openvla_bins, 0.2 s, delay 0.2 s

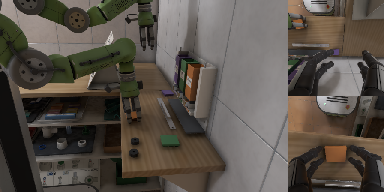R -48 73 796, 7 90 42, -24 -39 89, 68, tips 18 -42 146, 18 42 146, -18 42 146, -18 -42 146. L 17 -232 928, 8 91 41, -11 -40 91, 72, tips 18 75 146, 18 -13 147, -18 -13 147, -18 70 147. Base. Camera 404, 2 -92 -40

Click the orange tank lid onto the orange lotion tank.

128 128 128 128 128 128 108 128 132 128 128 124 128 128 124 128 128 131 128 128 128 128 128 128 128 145 128 128 128 128 128 128 128 128 128 128 128 128 128 128 128
